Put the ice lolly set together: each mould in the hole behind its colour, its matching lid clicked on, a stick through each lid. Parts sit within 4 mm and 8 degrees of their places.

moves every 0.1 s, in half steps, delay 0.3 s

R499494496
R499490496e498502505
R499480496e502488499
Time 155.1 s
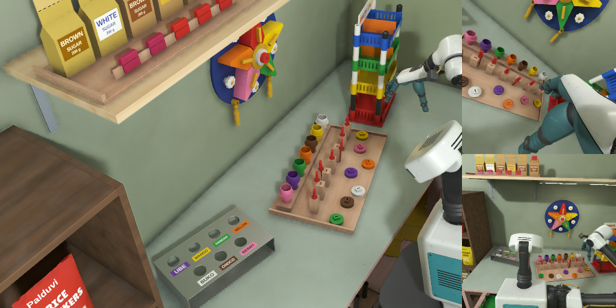C540 R605741576500600500419500558096t515488623i521606624m504606625r487607622l472604602e691739551

R500466496e507470495
R500454494503500501500e508456493
R500446494e515430477
R498440494e520402456
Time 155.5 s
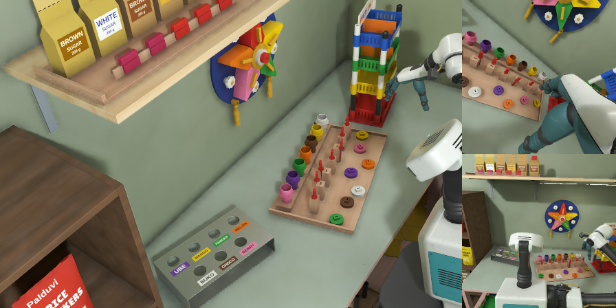C540 R606739576500600500419500558096t515488623i521606624m504606625r487607622l472604602e691738551

R496440495e516402458
R497446497e508430482
R497452499e506452498
R496454500e504452499
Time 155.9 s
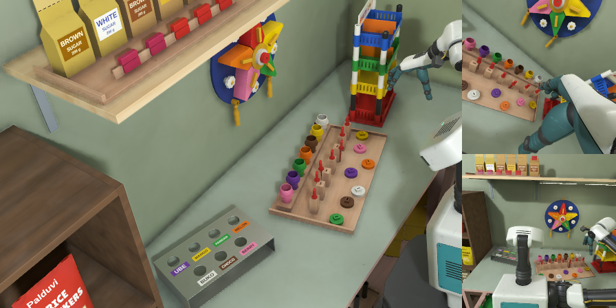C540 R606728575499600501419499558096t515488623i521606624m504606625r487607622l472604602e695721543

R496452500e505448496
R497452497e503446497
R496452495e503448497
R495454498e504450499
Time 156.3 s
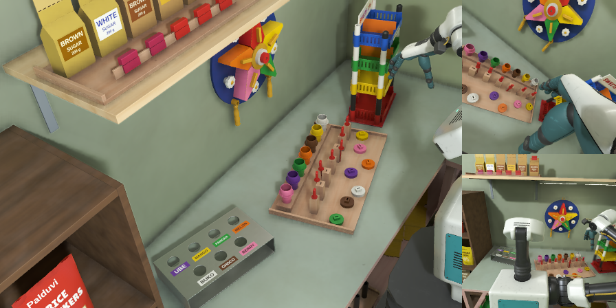C540 R606718575499600501419499558096t515488623i521606624m504606625r487607622l472604602e697705538

R496452500e502444495
R496454500e500448496
R495456498e502454499
R495458498e501458502
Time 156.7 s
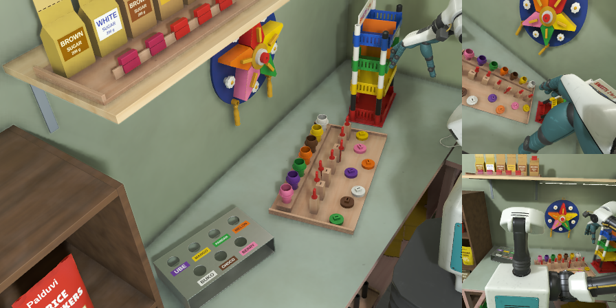C540 R606709575499600501419499558096t515488623i521606624m504606625r487607622l472604602e698691536

R496458500e501460504
R496458500e501458504
R496460500e500460504
R496466500499500498500e502472512
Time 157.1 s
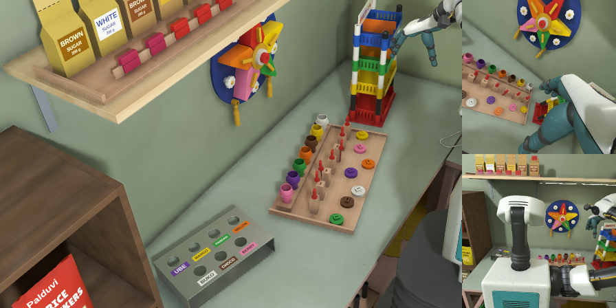C540 R606701575499600501419499558096t515488623i521606624m504606625r487607622l472604602e698678533

R496476500e503490525
hold
hold
hold
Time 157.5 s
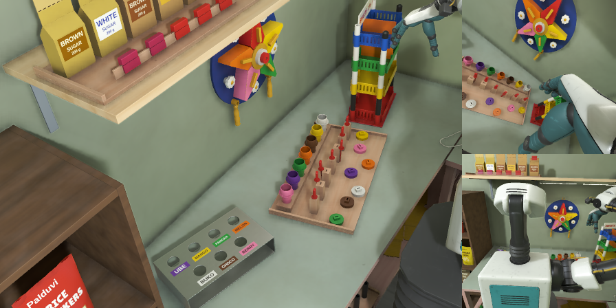C540 R606693575500600500419500558096t515488623i521606624m504606625r487607622l472604602e698668532

hold
hold
hold
Ri499500500m500495500r500499500
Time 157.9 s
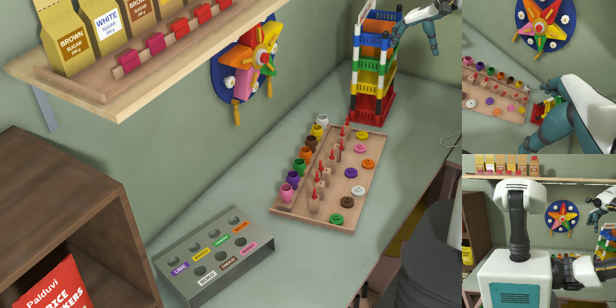C540 R606693575500600500419500558096t515488623i521606624m504606625r487607622l472604602e698668535

Ri497500500m500471496r500482501l500495503
Ri495500500m501447477r501452490l503467506
Ri495500500m502448460r502438461l507440489
Rm502469456r502457449l507443460
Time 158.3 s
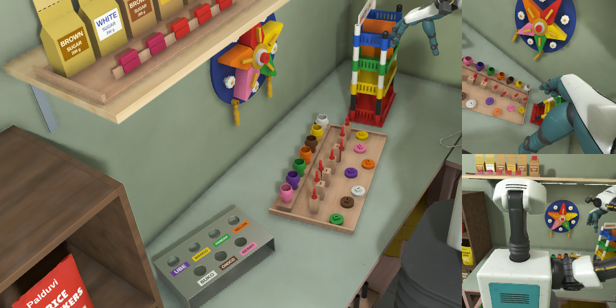C540 R606693575500600500419500558096t515488623i521606624m504603625r487605622l472604602e698668534

Rr501483462l502471455
Rm500499489r501498481l500496471
Rm500500496l500502489
Rr500500495l501500496
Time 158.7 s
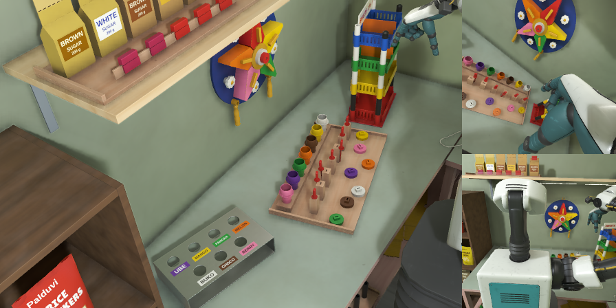C540 R606693575500600500419500558072t515488623i515605624m506544581r489541578l478538580e698668534

hold
R492498501
R488502509501498502500
R483510517
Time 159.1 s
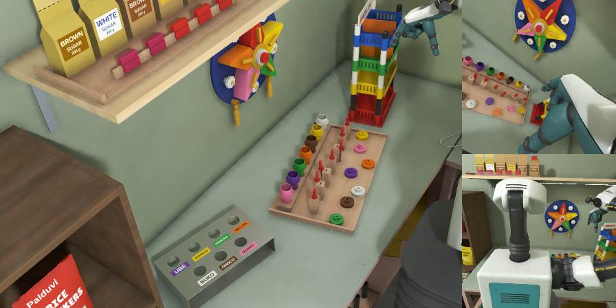C540 R606693575500600500419500558072t515488623i515605624m506544574r490540567l478539560e698668534

R478518527499496503500
R473526536501494504500
R467536542502494506500
R462546546502494506500
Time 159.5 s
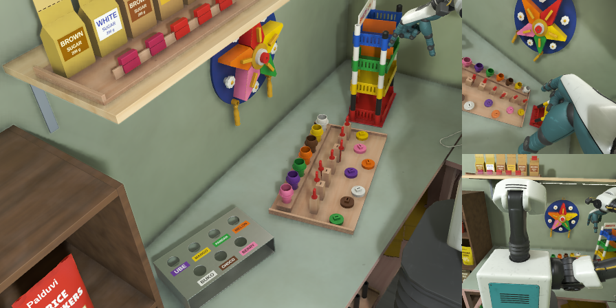C540 R604695578499600500418499557072t515488623i515605624m506544574r490540566l479539560e697670537

R461556551500494506500
R459566551500494506500
R459576551500496506500
R461586551500498506500
